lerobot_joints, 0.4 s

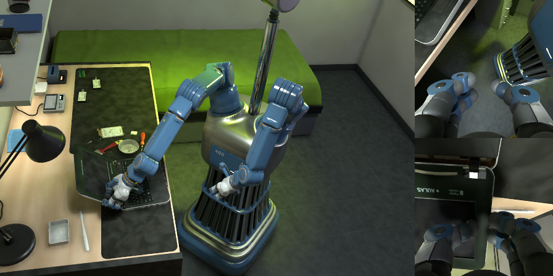R joints -20 73 -34 64 -41 30 -7, 707 -209 86, 47 -44 -76, 65 76 -3, 11, tips 0 -18 108, 15 15 111, -15 15 111. L joints -11 43 -24 118 48 40 -61, 401 99 86, -8 -54 -84, -98 20 -3, 20, tips 0 22 116, 15 -20 117, -15 -20 117. Torso joints 136. Camera 1386 570 1324, -65 -37 -67, -56 82 9
{"right_j1.pos": -20.1, "right_j2.pos": 73.0, "right_j3.pos": -33.8, "right_j4.pos": 64.0, "right_j5.pos": -40.9, "right_j6.pos": 30.0, "right_j7.pos": -7.1, "right_grip.pos": 10, "right_thumb_x.pos": 0.0, "right_thumb_y.pos": -18.3, "right_thumb_z.pos": 108.2, "right_index_x.pos": 14.6, "right_index_y.pos": 15.5, "right_index_z.pos": 110.9, "right_middle_x.pos": -15.5, "right_middle_y.pos": 15.3, "right_middle_z.pos": 111.0, "left_j1.pos": -11.3, "left_j2.pos": 42.8, "left_j3.pos": -24.2, "left_j4.pos": 117.6, "left_j5.pos": 47.8, "left_j6.pos": 39.7, "left_j7.pos": -61.0, "left_grip.pos": 17, "left_thumb_x.pos": 0.0, "left_thumb_y.pos": 22.0, "left_thumb_z.pos": 116.0, "left_index_x.pos": 15.2, "left_index_y.pos": -20.4, "left_index_z.pos": 117.3, "left_middle_x.pos": -15.3, "left_middle_y.pos": -20.5, "left_middle_z.pos": 117.3, "t1.pos": 135.7}

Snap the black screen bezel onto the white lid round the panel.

{"right_j1.pos": -20.1, "right_j2.pos": 73.0, "right_j3.pos": -33.8, "right_j4.pos": 64.3, "right_j5.pos": -41.0, "right_j6.pos": 29.9, "right_j7.pos": -7.2, "right_grip.pos": 0, "right_thumb_x.pos": 0.0, "right_thumb_y.pos": -17.3, "right_thumb_z.pos": 107.2, "right_index_x.pos": 15.2, "right_index_y.pos": 15.0, "right_index_z.pos": 110.4, "right_middle_x.pos": -15.4, "right_middle_y.pos": 14.9, "right_middle_z.pos": 110.5, "left_j1.pos": -11.3, "left_j2.pos": 42.8, "left_j3.pos": -24.2, "left_j4.pos": 117.5, "left_j5.pos": 47.8, "left_j6.pos": 39.7, "left_j7.pos": -61.0, "left_grip.pos": 18, "left_thumb_x.pos": 0.0, "left_thumb_y.pos": 22.2, "left_thumb_z.pos": 116.1, "left_index_x.pos": 15.2, "left_index_y.pos": -20.1, "left_index_z.pos": 117.6, "left_middle_x.pos": -15.2, "left_middle_y.pos": -20.2, "left_middle_z.pos": 117.2, "t1.pos": 135.7}
